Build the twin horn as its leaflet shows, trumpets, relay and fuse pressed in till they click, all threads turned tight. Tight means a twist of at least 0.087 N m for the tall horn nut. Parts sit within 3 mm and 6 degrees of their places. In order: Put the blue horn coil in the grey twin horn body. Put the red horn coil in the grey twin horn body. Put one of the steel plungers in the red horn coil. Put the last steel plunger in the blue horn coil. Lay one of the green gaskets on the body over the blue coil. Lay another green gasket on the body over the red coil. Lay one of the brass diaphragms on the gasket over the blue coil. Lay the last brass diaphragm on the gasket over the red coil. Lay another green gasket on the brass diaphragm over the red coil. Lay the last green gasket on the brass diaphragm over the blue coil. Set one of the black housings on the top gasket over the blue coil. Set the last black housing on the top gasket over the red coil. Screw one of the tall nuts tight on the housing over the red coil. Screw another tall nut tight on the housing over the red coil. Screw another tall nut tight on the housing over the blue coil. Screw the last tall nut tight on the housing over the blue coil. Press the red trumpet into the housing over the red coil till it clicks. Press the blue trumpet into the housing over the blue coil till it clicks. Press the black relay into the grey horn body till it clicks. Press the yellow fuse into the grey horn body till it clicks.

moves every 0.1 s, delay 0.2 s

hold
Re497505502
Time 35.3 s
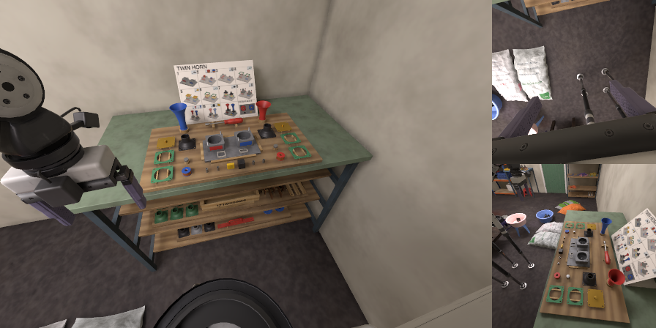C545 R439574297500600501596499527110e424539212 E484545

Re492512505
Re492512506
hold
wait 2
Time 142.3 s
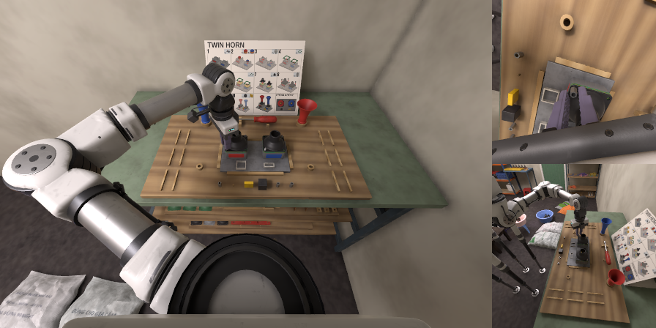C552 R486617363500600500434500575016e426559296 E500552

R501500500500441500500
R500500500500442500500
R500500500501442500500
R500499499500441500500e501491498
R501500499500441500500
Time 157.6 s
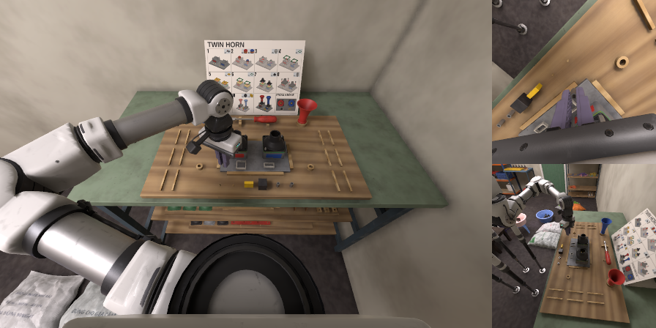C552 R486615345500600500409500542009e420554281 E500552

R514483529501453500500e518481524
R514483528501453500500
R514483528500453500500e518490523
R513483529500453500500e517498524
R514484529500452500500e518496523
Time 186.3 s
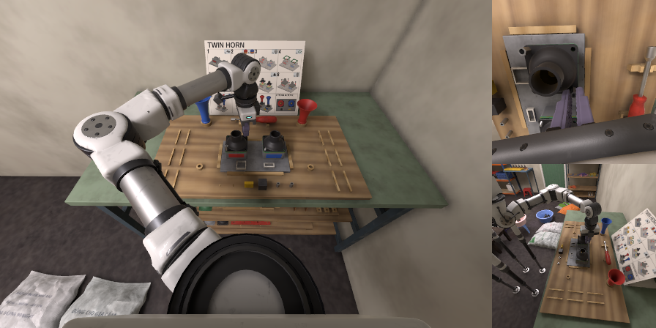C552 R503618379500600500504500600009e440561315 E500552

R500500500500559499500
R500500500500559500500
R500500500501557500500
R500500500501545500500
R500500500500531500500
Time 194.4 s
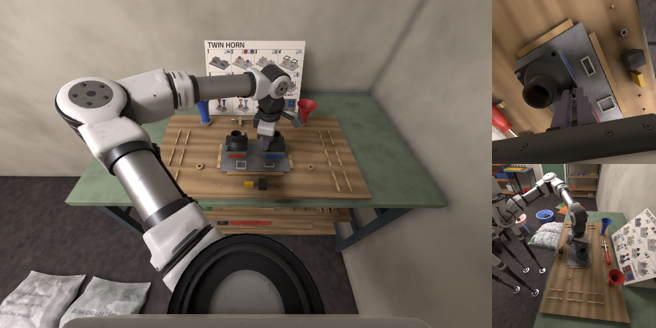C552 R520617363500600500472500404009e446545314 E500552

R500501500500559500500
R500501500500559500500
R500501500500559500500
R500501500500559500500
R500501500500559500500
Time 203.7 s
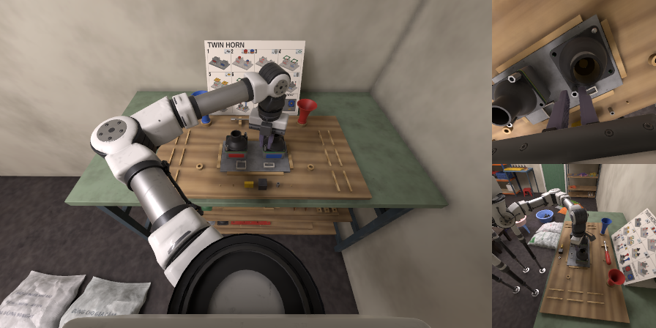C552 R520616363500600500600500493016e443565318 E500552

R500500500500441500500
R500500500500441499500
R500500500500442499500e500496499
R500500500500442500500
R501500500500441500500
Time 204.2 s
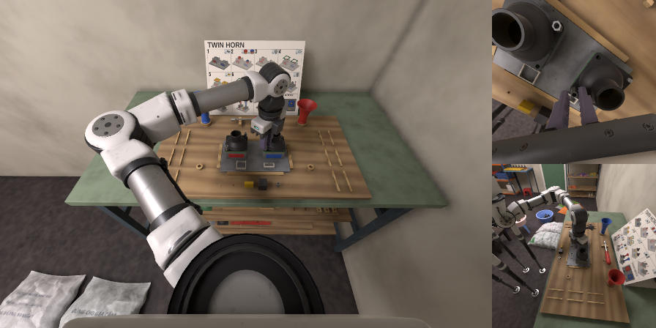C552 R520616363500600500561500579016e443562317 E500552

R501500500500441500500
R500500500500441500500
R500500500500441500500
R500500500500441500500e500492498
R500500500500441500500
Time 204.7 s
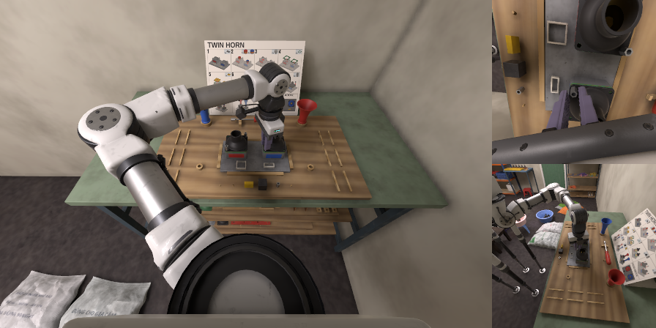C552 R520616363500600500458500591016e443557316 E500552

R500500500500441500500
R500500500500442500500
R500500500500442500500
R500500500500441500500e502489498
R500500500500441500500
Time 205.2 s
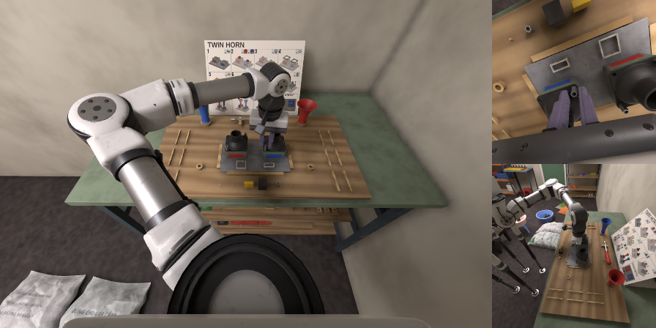C552 R520616363500600500400500505016e444552315 E500552

R500500499500441500500
R500501499500441500500
R501501500500445500491e504489499
R500502500500466500500
R500502500500487500500
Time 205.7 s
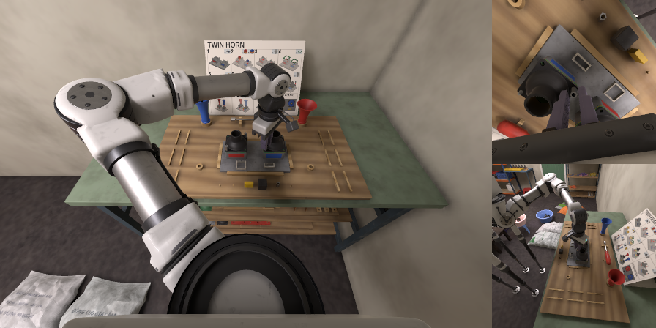C552 R520617363500600500459500409016e446543314 E500552

hold
hold
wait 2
R500500500500501500497
hold
hold
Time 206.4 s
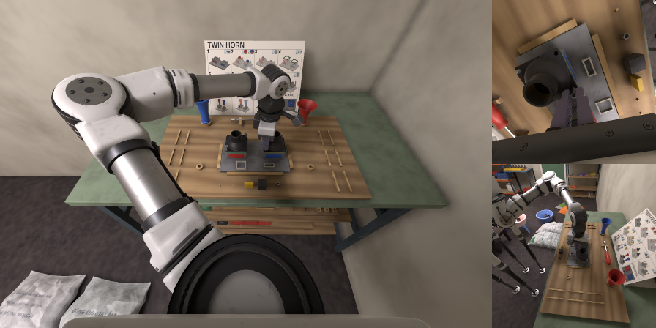C552 R520617363500600500479500402009e446543314 E500552

R500500500500524500500
R500500500500548500500
R500500500500558500500
R500499500500559500500
R500499500500559500500
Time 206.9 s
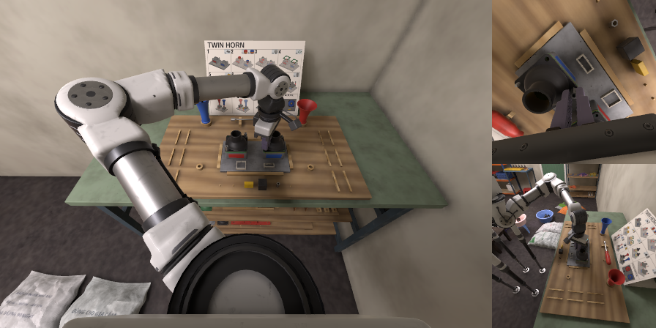C552 R520617363500600500446500416009e445546314 E500552

R500499500500559500500
R500499500500558500500
R500499500500558500500
R500499500500559500500
R500499500500559500500
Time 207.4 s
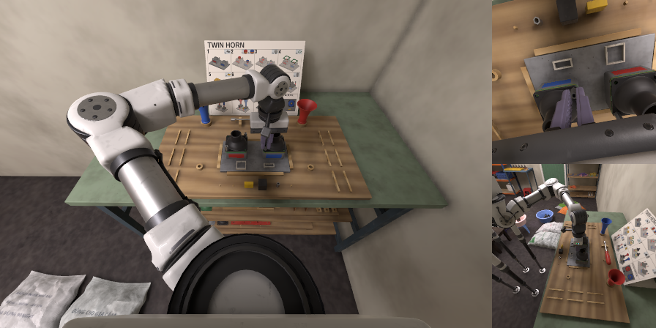C552 R520617363500600500400500508009e444552315 E500552

R500499500500559500500
R500499500500559500500
R500499500500559500500
R500499500500559500500
R500499500500559500500
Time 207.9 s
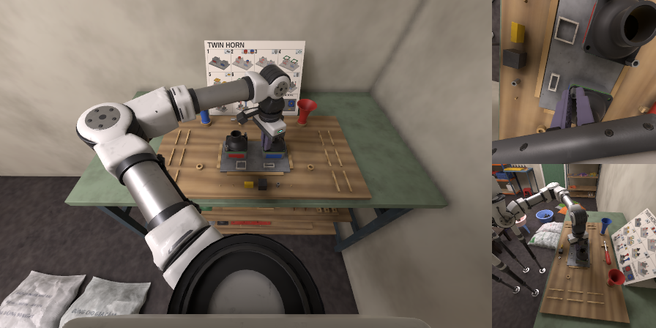C552 R520618363500600500461500592009e443558316 E500552

R500499500500558500500
R500499500500558500500
R500499500500559500500e501510502
R499499500500559500500
R499499500500559500500
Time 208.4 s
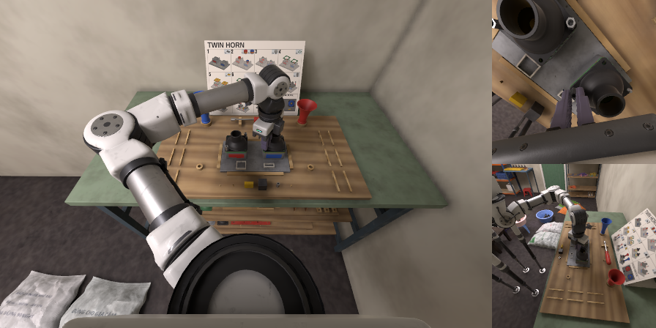C552 R520618363500600500564500577009e443562317 E500552

R499499500500559500500
R499499500500559501500
R499499500500559501500
R499499500500555500507
R499499500500534500500
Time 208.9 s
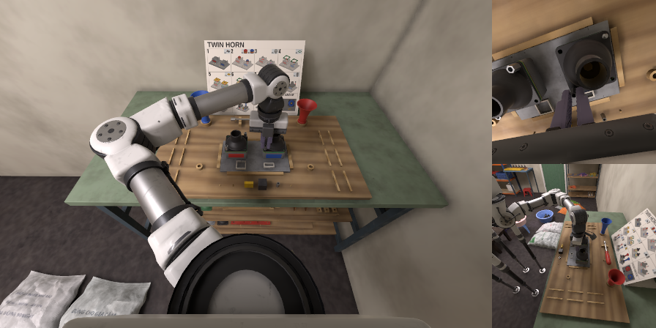C552 R520617363500600500598500479009e443566317 E500552

R499499500500512500500
hold
R500500500500496500500
R500499500500476501500
R500498500500454500500
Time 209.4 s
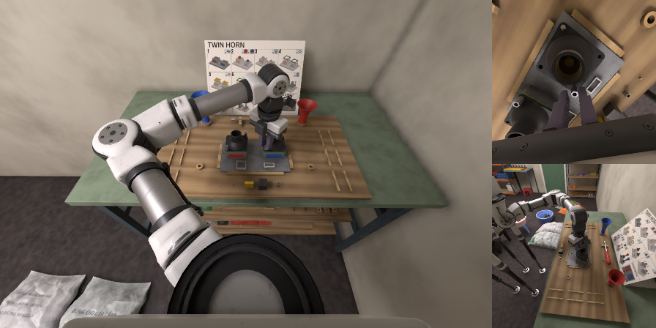C552 R520617363500600500574500432016e443568317 E500552

R501498500500443500500e500497500
R500499500500441500500
R500500500500441500500
R500500500500441500500
R500500500500441500500
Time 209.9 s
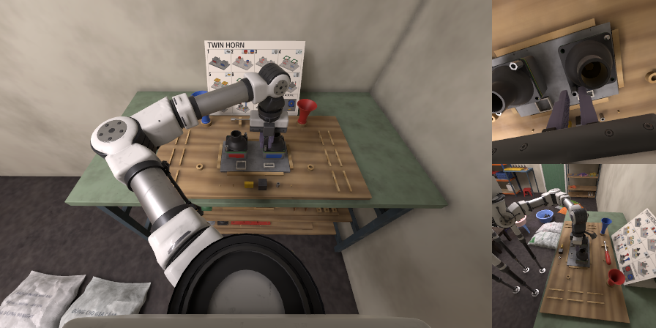C552 R520617363500600500600500504016e443566317 E500552

R500500500500441500500
R500500500500442499500
R500500500500442499500
R500500500500441500500
R500500500500441500500e501493499
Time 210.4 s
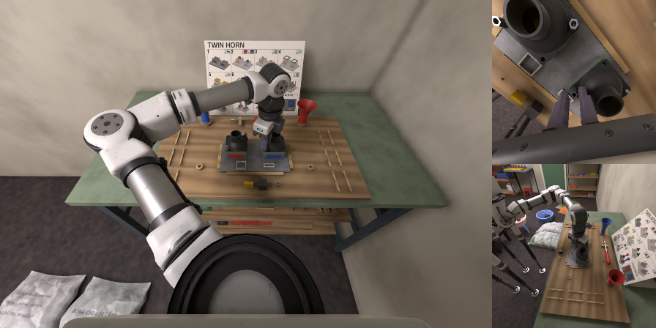C552 R520617363500600500543500590016e443561317 E500552

R501500500500441500500
R500500499500441500500
R500499500500441500500
R500500500500441500500
R500500500500441500500e501492499
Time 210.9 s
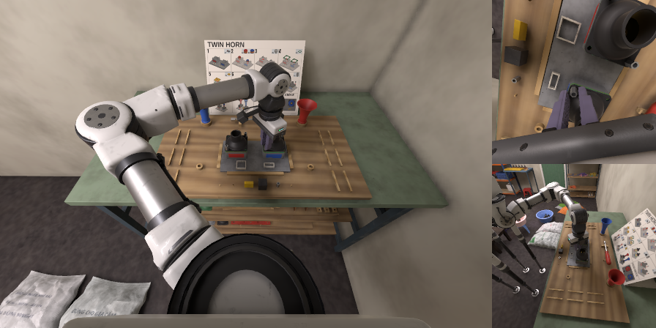C552 R520616363500600500439500579016e443556316 E500552

R500500500500442500500
R500501500500442500500
R500500500500441500500
R501500500500441500500
R500500500500441500500
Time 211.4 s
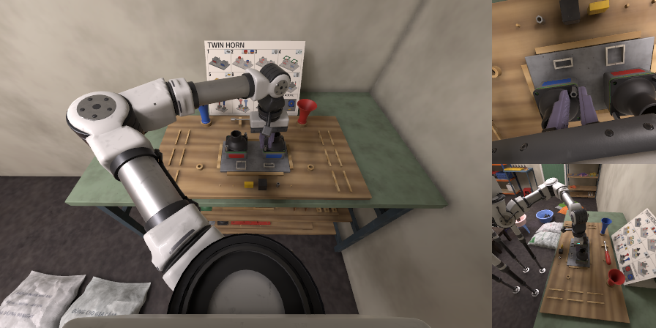C552 R520617363500600500401500483016e444551315 E500552

R500501500500441500500
R500501500500445500491e504489498
R500501500500466500500
R500501500500488500500
R500501500500498500500
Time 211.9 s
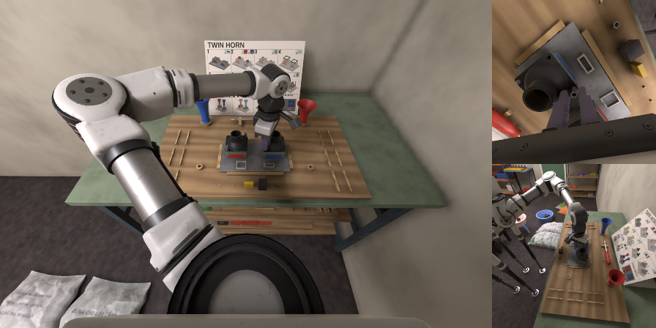C552 R520617363500600500468500405016e446543314 E500552

hold
hold
R500501500500500500497
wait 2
R500501500500524500500
R500501500500549500500
R500501500500559500500
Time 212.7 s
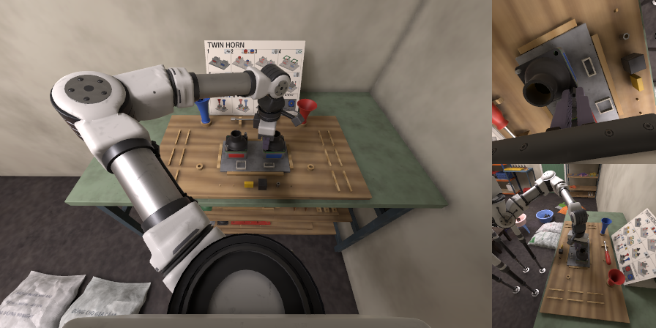C552 R520617363500600500479500402009e446542314 E500552

R500501500500559500500
R500501500500559500500
R500501500500559500500
R500501500500559500500
R500501500500559500500
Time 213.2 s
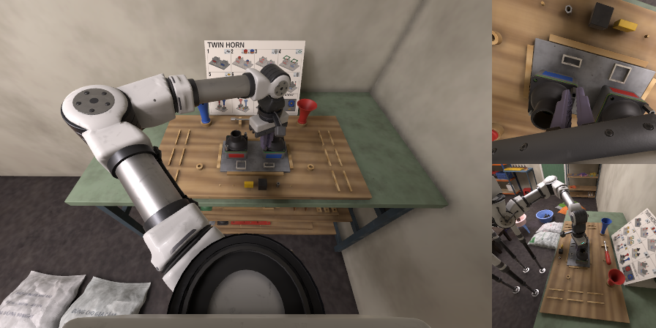C552 R520617363500600500406500465009e444549315 E500552

R500501500500559500500
R500500500500559500500
R500500500500559500500
R500500500500559500500
R500500500500559500500
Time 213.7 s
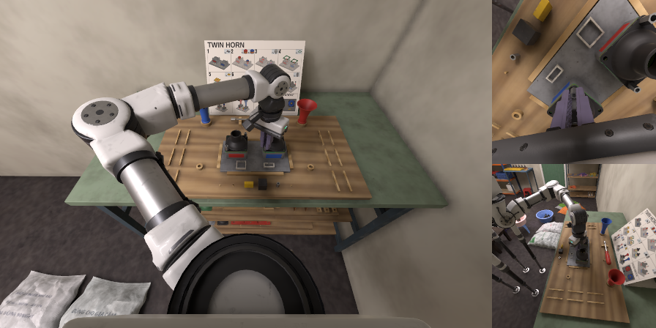C552 R520617363500600500426500567009e443555316 E500552

R500500500500559500500
R500500500500559500500
R500500500500559500500
R500500500500559500500
R500500500500559500500
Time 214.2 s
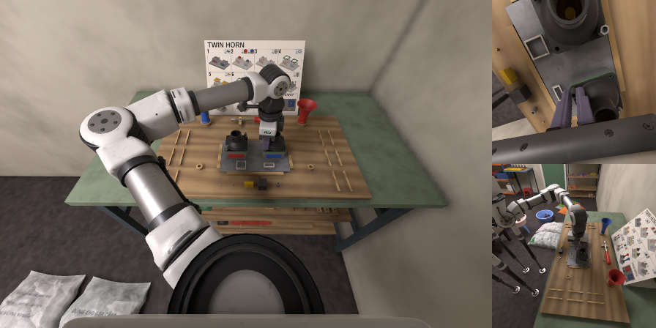C552 R520617363500600500525500597009e443560317 E500552

R500500500500558500500
R499500500500558500500
R499500500500559501500
R499500500500559501500
R499500500500559500500
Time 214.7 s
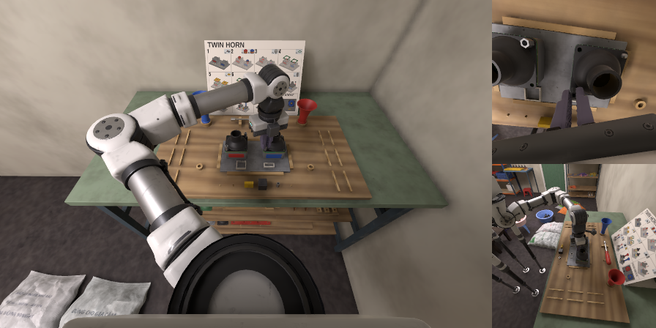C552 R520617363500600500599500512009e443565317 E500552

R499500500500555500507
R499500500500534500500
R499500500500513501500
hold
R500500500500496500500
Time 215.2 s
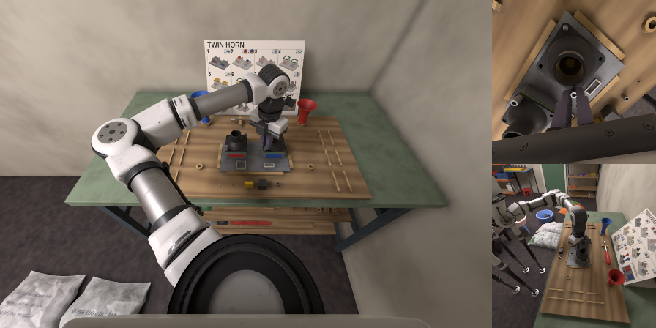C552 R520617363500600500575500434009e443567317 E500552

R500499500500475500500e500500500
R500498500500453500500
R501498500500443500500
R501499500500442500500
R500500500500441500500
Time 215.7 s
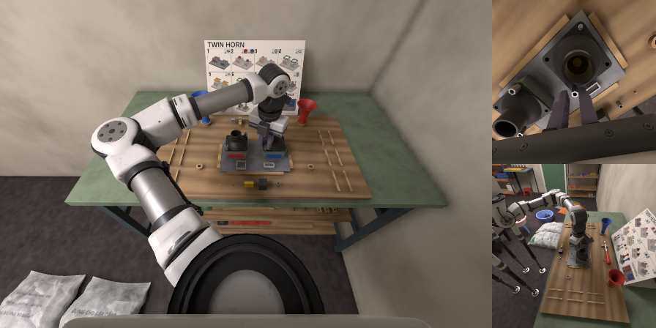C552 R520617363500600500592500462016e443566317 E500552

R500500500500441499500e500495499
R500500500500441499500
R500500500500441500500
R500500500500441500500
R500500500500441500500e500494499
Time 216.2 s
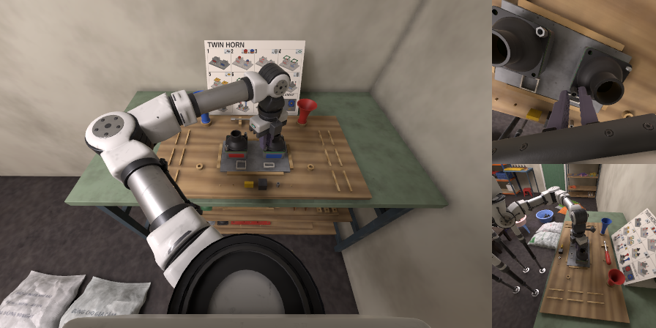C552 R520617363500600500577500564016e443562317 E500552

R500500500500441500500
R500500500500442500500
R500500500500442500500
R500500500500441500500
R500500500500441500500
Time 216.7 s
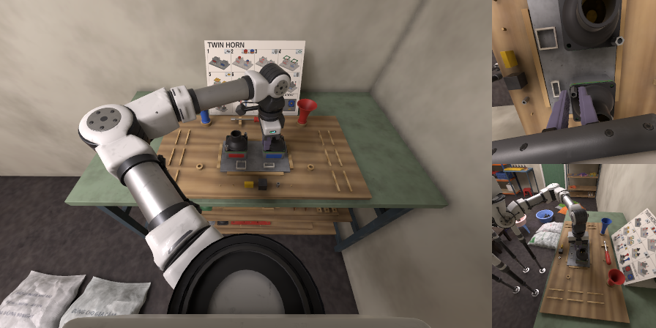C552 R520617363500600500479500598016e443558316 E500552

R500500500500441500500e500492498
R500500500500441500500
R500500500500441500500
R500500500500441500500
R501500500500442500500
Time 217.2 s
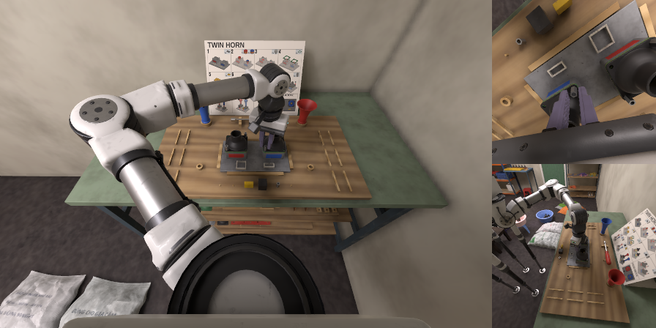C552 R520617363500600500403500526016e444553316 E500552

R500500499500442500500e503488498
R500500500500441500500
R500500500500441500500
R500501500500445500484e500501500
R500502500500465500500e497511502
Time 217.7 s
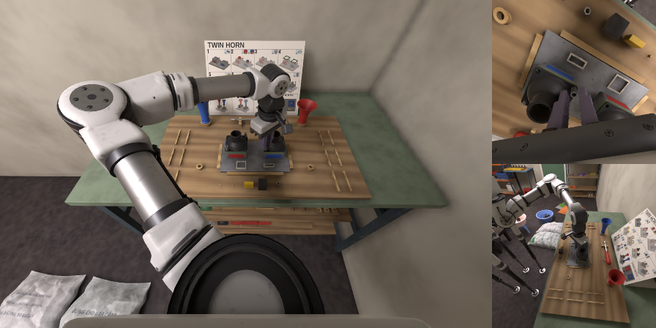C552 R520617363500600500441500419016e446544314 E500552

hold
R500501500
hold
hold
hold
